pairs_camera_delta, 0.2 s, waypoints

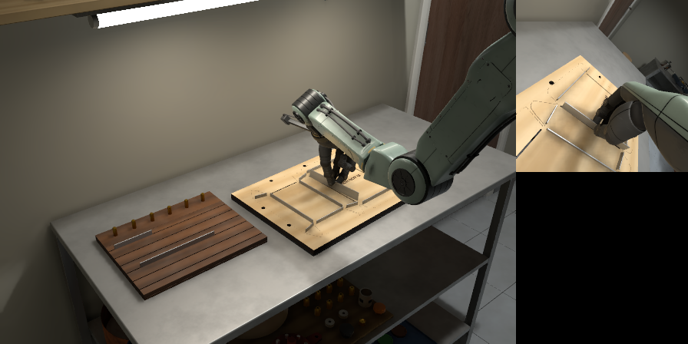R 209 18 1450, 0 92 40, 78 -25 58, 0, tips 19 47 148, 31 63 150, 8 63 150, -13 52 67. Camera 798, -1 -86 -50

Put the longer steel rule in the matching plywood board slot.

position x=-3 y=+3 z=+2 rotation rx=+2.5 ry=-1.8 rz=-2.8 thumb thumb_x=+1 thumb_y=+10 thumb_z=-3 index index_x=-1 index_y=-4 index_z=-2 middle middle_x=+0 middle_y=-5 middle_z=-2 ring ring_x=+0 ring_y=+0 ring_z=+0
